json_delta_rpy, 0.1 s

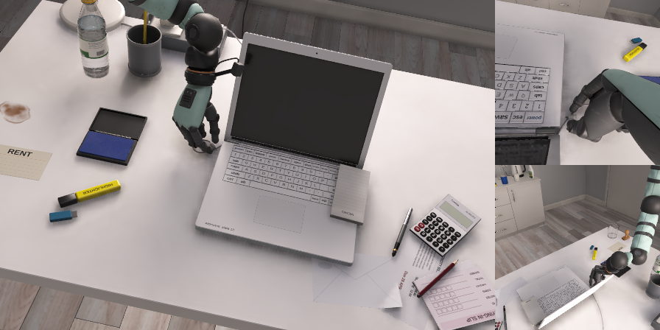R 280 -162 747, 38 -9 -92, -71 -66 -23, 4, tips 15 33 125, 22 61 126, 5 44 74, -11 40 66, -27 37 59. Base. Camera 76 -983 1628, 23 63 -74, 97 -22 11

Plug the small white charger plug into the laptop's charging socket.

{}
